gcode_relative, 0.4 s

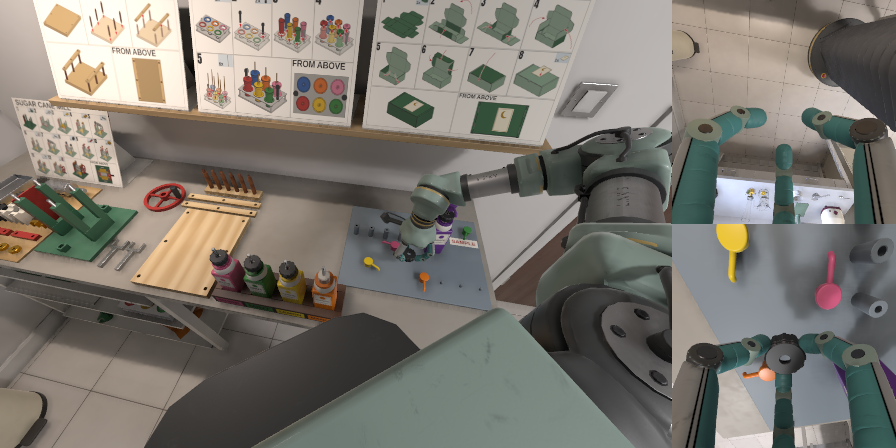R 365 -398 75, 0 0 -100, 15 -99 0, 33, tips 0 -23 146, 21 13 146, -23 13 146. L 268 423 585, 0 0 -100, 5 -100 0, 40, tips 0 28 146, 24 -14 146, -24 -14 146. Head -25 50. Camera 93 -34 693, 58 -27 -77, -43 -90 0

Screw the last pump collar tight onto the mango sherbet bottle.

T1 G91 G1 X-1.3 Y77.0 Z55.2 A0.0 B-0.1 C31.1 S18.4
T2 G91 G1 X0.2 Y0.3 Z-0.1 A0.0 B0.0 C0.0 S39.9
